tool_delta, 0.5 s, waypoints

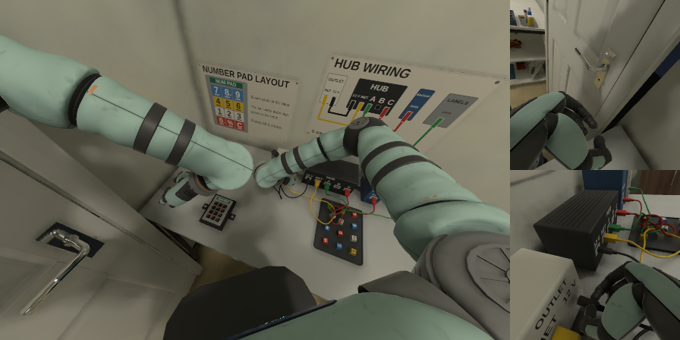R 139 583 441, 3 70 72, 89 31 -34, 2, tips 14 28 90, 15 47 92, 5 38 52. L -192 344 232, -54 54 65, 54 -36 76, 5, tips 14 -27 90, 15 -52 92, 5 -36 62. Base. Head -15 47. Camera 621, 1 78 63, 100 -2 0

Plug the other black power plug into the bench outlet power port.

R501500501500500500498t501514492i503486490m500500500 L500501500500500500501t500500500i500500501m500500500 B500500500
